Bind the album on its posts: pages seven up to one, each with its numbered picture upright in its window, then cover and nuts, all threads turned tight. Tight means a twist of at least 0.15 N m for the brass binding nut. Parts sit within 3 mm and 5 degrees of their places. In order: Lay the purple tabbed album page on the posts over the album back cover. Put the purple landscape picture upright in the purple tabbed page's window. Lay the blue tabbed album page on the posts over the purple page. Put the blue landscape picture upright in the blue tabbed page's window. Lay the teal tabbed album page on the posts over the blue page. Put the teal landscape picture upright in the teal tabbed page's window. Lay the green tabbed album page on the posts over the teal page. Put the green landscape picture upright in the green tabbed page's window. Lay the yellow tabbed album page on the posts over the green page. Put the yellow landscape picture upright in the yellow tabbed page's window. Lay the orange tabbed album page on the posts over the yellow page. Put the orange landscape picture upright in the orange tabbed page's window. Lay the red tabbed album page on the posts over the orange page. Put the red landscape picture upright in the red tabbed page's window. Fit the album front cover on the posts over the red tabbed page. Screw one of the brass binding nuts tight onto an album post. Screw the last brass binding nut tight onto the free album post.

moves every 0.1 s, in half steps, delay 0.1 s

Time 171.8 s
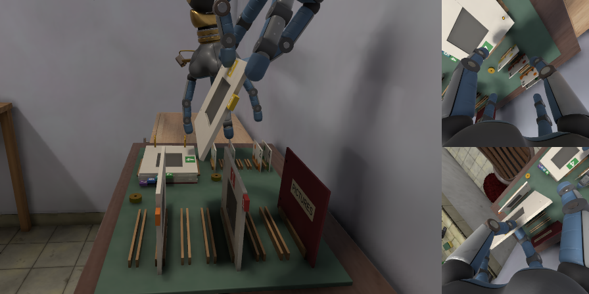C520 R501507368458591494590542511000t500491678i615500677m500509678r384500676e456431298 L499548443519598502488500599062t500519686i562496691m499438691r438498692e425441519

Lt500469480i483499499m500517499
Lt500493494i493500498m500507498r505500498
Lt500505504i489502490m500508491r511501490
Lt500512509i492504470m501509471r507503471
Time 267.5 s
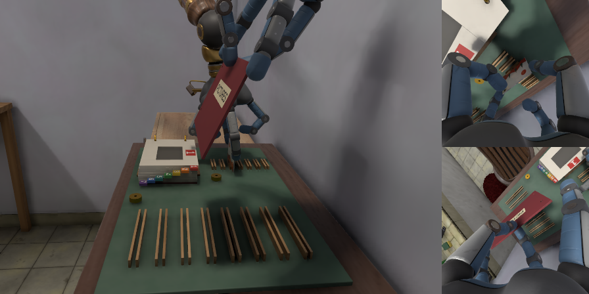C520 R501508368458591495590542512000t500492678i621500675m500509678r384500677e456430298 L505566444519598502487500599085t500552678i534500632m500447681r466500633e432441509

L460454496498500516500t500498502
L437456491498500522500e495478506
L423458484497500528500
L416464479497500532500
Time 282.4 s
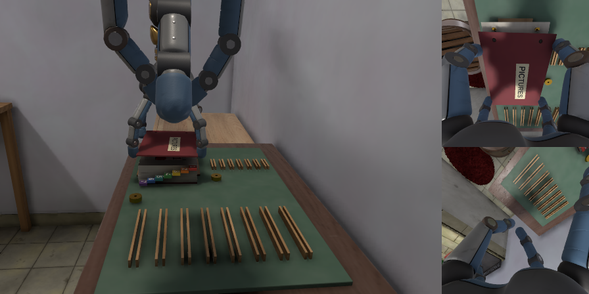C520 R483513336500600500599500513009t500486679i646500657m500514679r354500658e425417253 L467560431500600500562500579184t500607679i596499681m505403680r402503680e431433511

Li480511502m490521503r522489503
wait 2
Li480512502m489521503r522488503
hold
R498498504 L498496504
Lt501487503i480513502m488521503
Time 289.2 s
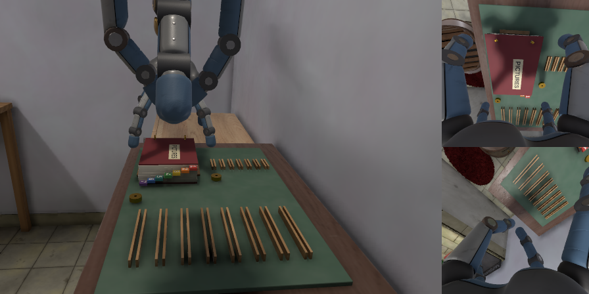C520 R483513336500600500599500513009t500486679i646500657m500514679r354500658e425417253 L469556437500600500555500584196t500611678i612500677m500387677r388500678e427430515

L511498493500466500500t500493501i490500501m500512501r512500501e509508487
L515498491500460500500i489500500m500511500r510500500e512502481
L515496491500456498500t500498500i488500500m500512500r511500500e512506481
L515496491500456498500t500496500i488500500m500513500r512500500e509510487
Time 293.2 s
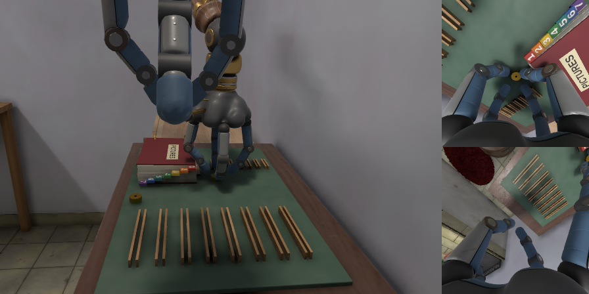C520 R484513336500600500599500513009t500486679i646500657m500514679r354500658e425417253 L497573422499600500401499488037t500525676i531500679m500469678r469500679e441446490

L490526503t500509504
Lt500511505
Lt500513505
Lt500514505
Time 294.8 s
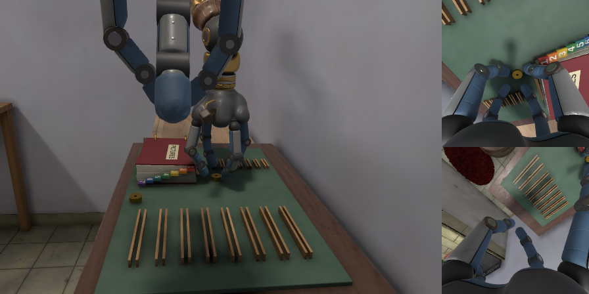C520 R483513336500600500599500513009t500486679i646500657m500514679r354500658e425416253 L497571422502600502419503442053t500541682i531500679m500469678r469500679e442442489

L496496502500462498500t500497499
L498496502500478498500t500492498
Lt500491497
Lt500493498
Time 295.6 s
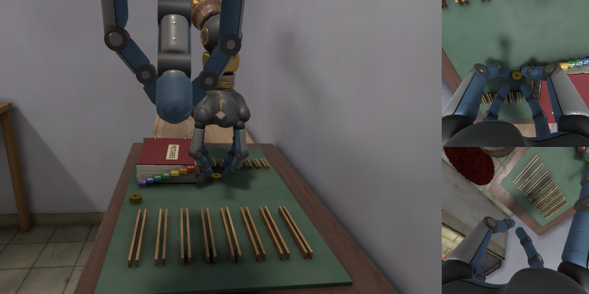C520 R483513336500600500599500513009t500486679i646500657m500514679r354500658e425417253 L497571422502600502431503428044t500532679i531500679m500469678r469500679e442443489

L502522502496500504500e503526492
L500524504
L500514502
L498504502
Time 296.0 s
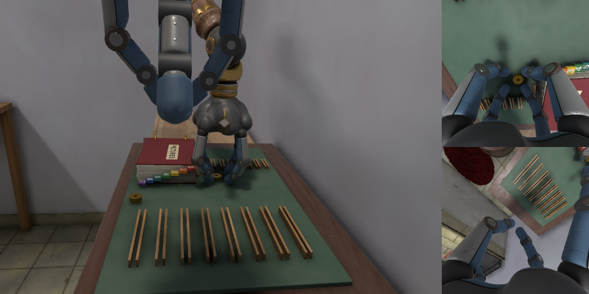C520 R484513336500600500599500513009t500486679i646500657m500514679r354500658e425417253 L498576422500600500431500427044t500532679i531500679m500469678r469500679e442447488

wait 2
L498500502
hold
Lt500497500i498500500m500502500r502500500
Lt500491500i492500500m500507500r508500500
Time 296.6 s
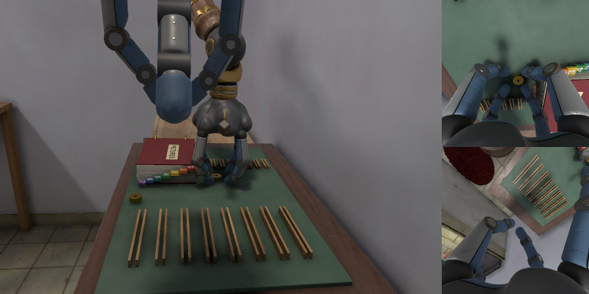C520 R484513336500600500599500513009t500486679i646500657m500514679r354500658e425417253 L498576422500600500431500428043t500531679i531500679m500469678r469500679e442447488

L496500502t500488500i488500500m500511500r512500500
Lt500487499i488500500m500512500r512500500
L496500504t500493499i494500500m500505500r506500500
L496502504t500501499i495500500m500505500r499500499
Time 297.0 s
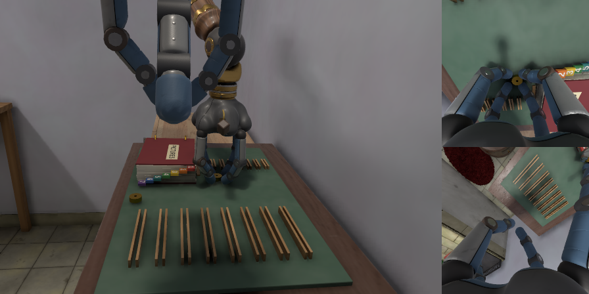C520 R483513336500600500599500513009t500486679i646500657m500514679r354500658e425417253 L497576422500600500431500428021t500520679i520500679m500479679r479500680e442447489

L494502503t500496498i495500497m500505497r506500497
Lt500491496i489500494m500511494r512500494
Lt500486493i482500489m500517490r519500490
L494500501m500517490
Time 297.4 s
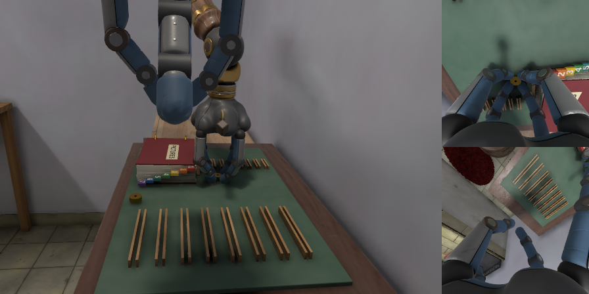C520 R484514336500600500599500513009t500486679i646500657m500514679r354500658e425417253 L497576422500600500431500427019t500519679i518500679m500481678r480500679e442447489

Lr518500490
hold
hold
hold
L498492502
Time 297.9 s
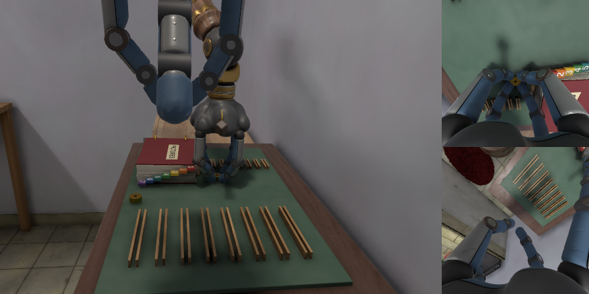C520 R484513336500600500599500513009t500486679i646500657m500514679r354500658e425417253 L497576422500600500431500427018t500518678i518500678m500481678r481499678e442447489

L498482502500498500500
L498460502500488500500
L496440504500478500500e497462506
L490430515500466500500e492450515
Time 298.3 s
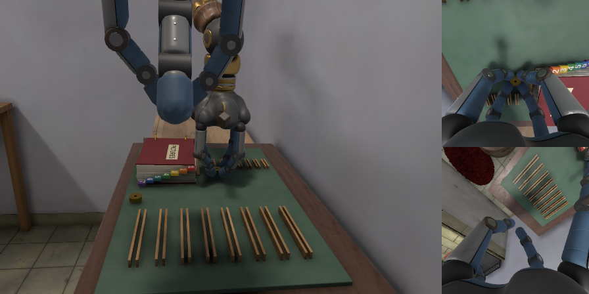C520 R484513336500600500599500513009t500486679i646500657m500514679r354500658e425416253 L497569422500600500438500422018t500518678i518500678m500481678r481499678e441441490

L479432530500454500500e485448531
L464446553500448500500e475448548
L454460572498448500500e468454561
L447476583498448500500e463462565
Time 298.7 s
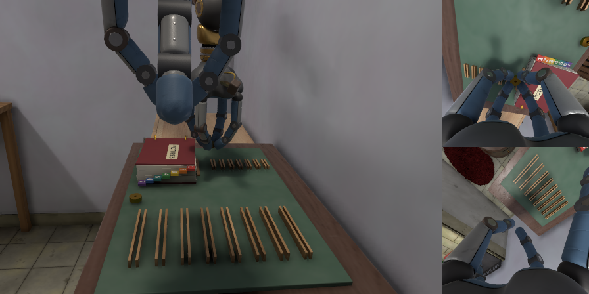C520 R484513336500600500599500513009t500486679i646500657m500514679r354500658e425417253 L490557432501600500471500404018t500518678i518500678m500481678r481499678e435428501

L445486589500448502500e462466560
L443494587500448502500e460476560
L445500583500450502500e457496566
L452506573500458502500i484499491m501516491r518500490e459518566
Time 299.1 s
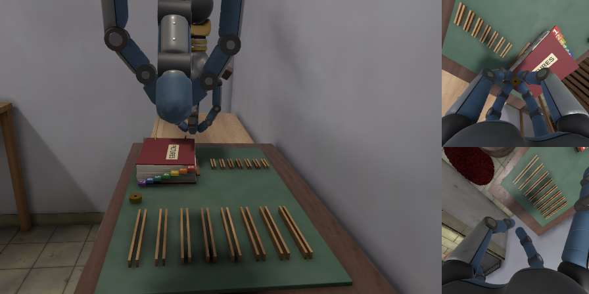C520 R483513336500600500599500513009t500486679i646500657m500514679r354500658e425417253 L477555451501600500510500401018t500518678i518500678m500481678r481499678e425421516

L462510556500468500500e469520549
L476510534500480500500
L488508515502490500500
L496506504
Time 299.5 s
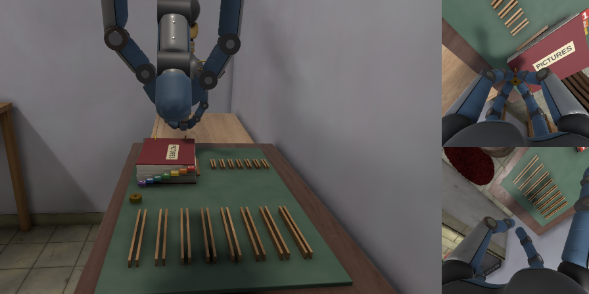C520 R483513336500600500599500513009t500486679i646500657m500514679r354500658e425417253 L472557459501600500527500404018t500518678i518500678m500481678r481499678e419422523

hold
hold
hold
hold
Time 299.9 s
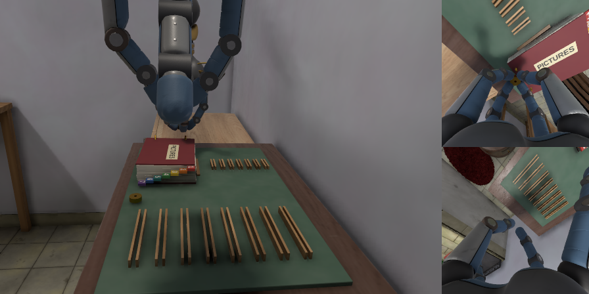C520 R484513336500600500599500513009t500486679i646500657m500514679r354500658e425417253 L472558459500600501527501404018t500518678i518500678m500481678r481499678e420423523

hold
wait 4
L498500500
hold
hold
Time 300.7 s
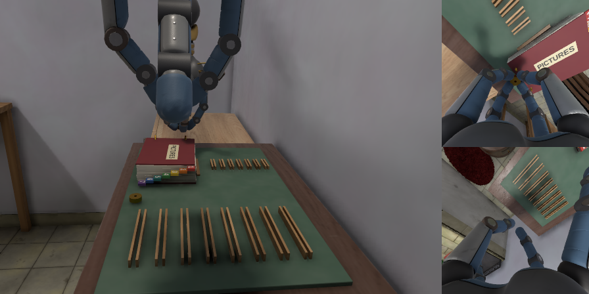C520 R484513336500600500599500513009t500486679i646500657m500514679r354500658e425417253 L472558459500600501527501404018t500518678i518500678m500481678r481499678e420423523

hold
L500500498
L502502496
L507506493t501487493
L509508491r519500489
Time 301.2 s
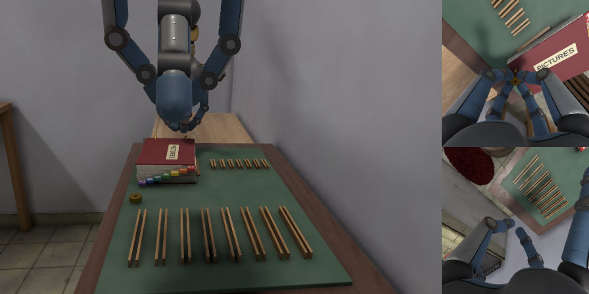C520 R483513336500600500599500513009t500486679i646500657m500514679r354500658e425417253 L473559458500600501527501404018t500518678i518500678m500481678r481499678e421424522

L507508493
L505506494t501488493m500515491
L502508498
L498508500
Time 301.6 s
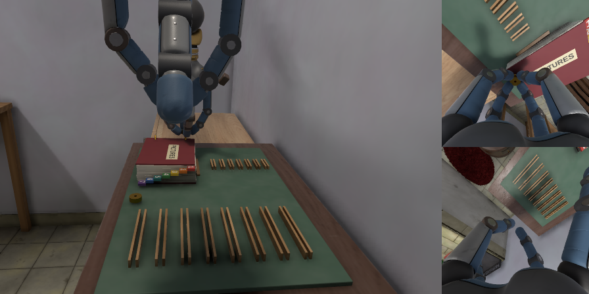C520 R484513336500600500599500513009t500486679i646500657m500514679r354500658e425417253 L475561457500600501527501404018t500518678i518500678m501481678r481499678e422426520

L496506500498500500500
L498504500
Lt501488494i485499492m500516492
hold
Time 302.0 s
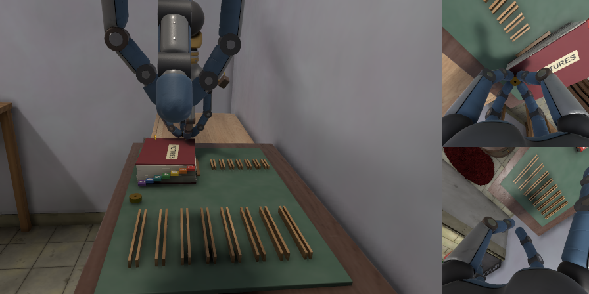C520 R484513336500600500599500513009t500486679i646500657m500514679r354500658e425417253 L475562457500600500527500404018t500517678i518499678m500480678r481499678e422427521

hold
L496502500
L496506500
L498506500
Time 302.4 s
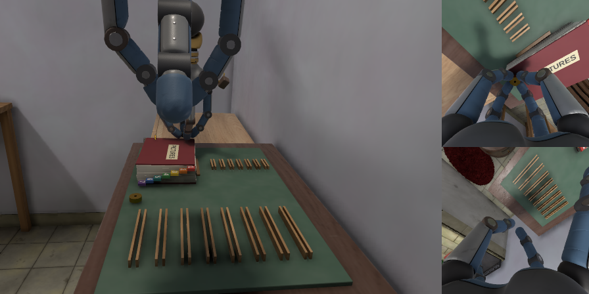C520 R484513336500600500599500513009t500486679i646500657m500514679r354500658e425417253 L475563456500600500527500404018t500517678i518499679m501480679r481498678e422428521

L498504500500506500500
L498502500500540500500e495530514
L498502500500574500500
L498502500500590500500
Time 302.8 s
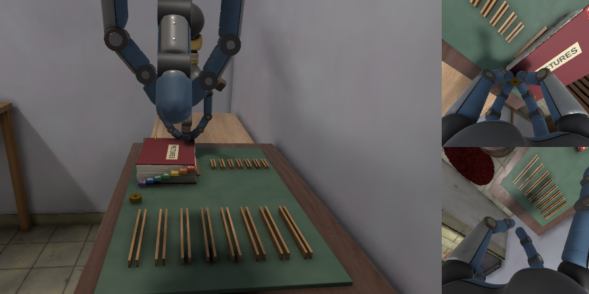C520 R483513336500600500599500513009t500486679i646500657m500514679r354500658e425417253 L475563456500600500499500400018t500517678i518498679m500480678r481499678e422432523

L498502500500594500500e502512500
L498502500500594500500
L498502500500594500500e502508498
L498500502500594500500
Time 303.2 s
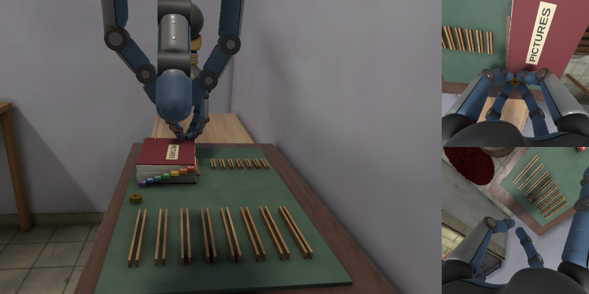C520 R483514336500600500599500513009t500486679i646500657m500514679r354500658e425417253 L474563456500600501434501425018t500517678i518498678m500480678r481499678e421432523

L500500500500594502500e504508496
L500502500500592502500e507504493
L500502500500592500500t501488493i485500492r519499490
L500500500500594500500e502508498
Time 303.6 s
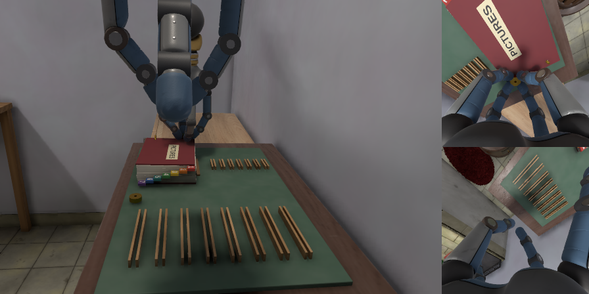C520 R483513336500600500599500513009t500486679i646500657m500514679r354500658e425417253 L474563457500600501401500485018t500517679i518499678m500481678r481499678e421432523

L500502500500594500500e502506498
L500502500500594500500
L500500500500594500500e502506498
L500502500500592500500e505502494
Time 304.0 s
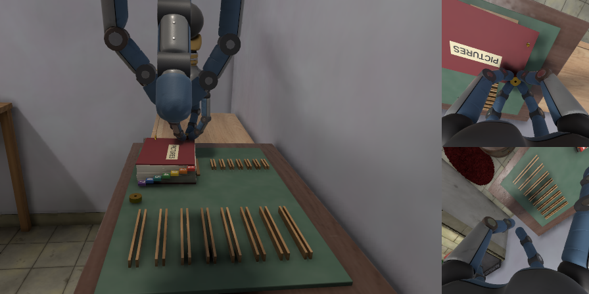C520 R483513336500600500599500513009t500486679i646500657m500514679r354500658e425417253 L474563457500600500416500554018t500518679i518499678m500481678r481499679e421433523

L500502498500592500500
L500500498500594500500e504508496
L500502498500594500500
L500502498500594500500t501487492m502515492r519498489e507506493
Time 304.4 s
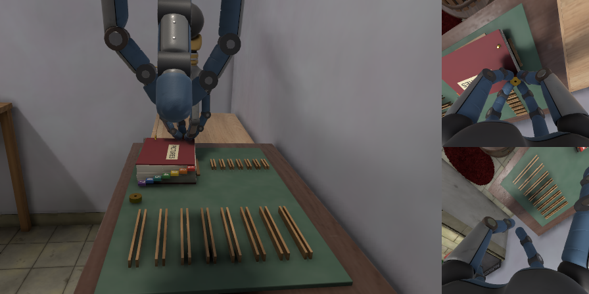C520 R483513336500600500599500513009t500486679i646500657m500514679r354500658e425417253 L474563457500600500470500596018t500518679i518500679m500481678r481500678e421433524

L498500498500594500500
L498502498500592500500e505504494
L498502498500592500500
L498500498500594500500e504508496
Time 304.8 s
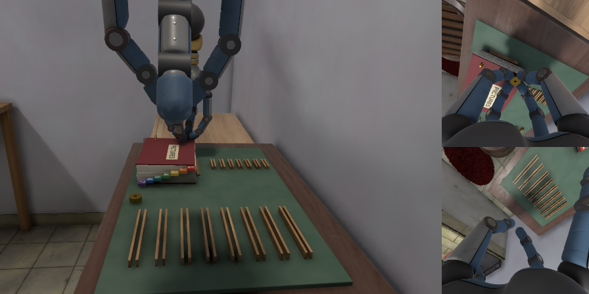C520 R484513336500600500599500513009t500486679i646500657m500514679r354500658e425417253 L475564457500600500539500592018t500518678i518500679m501481678r481499678e421433523

L498500498500594500500t501487493i485499492m500514493
L496502498500594500500t501487493e507506493
L496502498500594500500t501487493
L496500498500592500500t501487493r518499490e502506498
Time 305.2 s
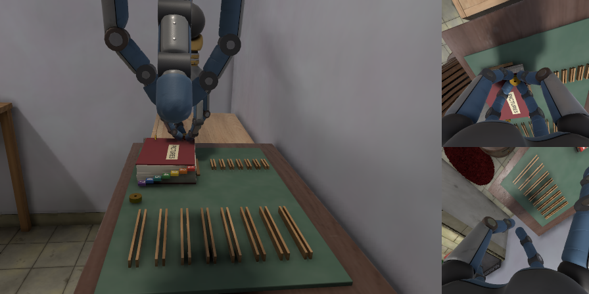C520 R484513336500600500599500513009t500486679i646500657m500514679r354500658e425417253 L475564457500600501590500544018t500518678i519500679m501481678r482499678e421433523

L496500498498592500500t501487493e505504494
L496502498498594500500t502487492i484499491m499515492
L496502498500594500500t502487492e502506498
L496500500500594500500t502487493m499514493
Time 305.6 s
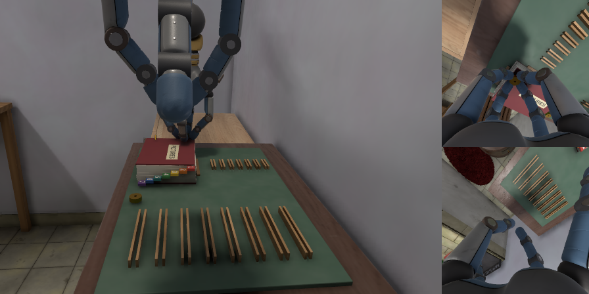C520 R483513336500600500599500513009t500486679i646500657m500514679r354500658e425417253 L475564457500600501597500475018t500518678i519500679m501481678r482498678e422432523

L496500500500590500500t502487493i485499492e502504498
L496502500498560500500t502487493i484499491
L496502500498524500500t502487493
Lt502488493
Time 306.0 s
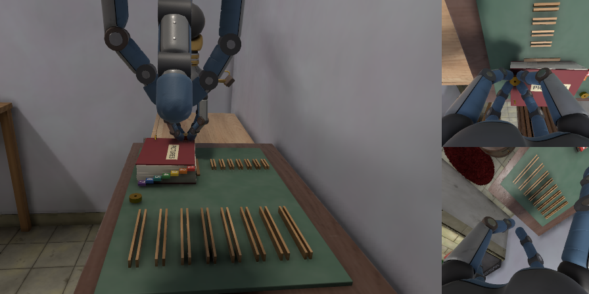C520 R483513336500600500599500513009t500486679i646500657m500514679r354500658e425417253 L475564457500600500576500435018t500517678i519499679m501480679r482498678e421433523

Lt502488493
L496500500500500500500t502489494i487499493m499512494r515500492
L496500500500508500500t501495498i494500498m500505498r506500497
L496500500500516500500t500501500i501500500m500499500r499500500
L496500500500484500500t500501500e502504498
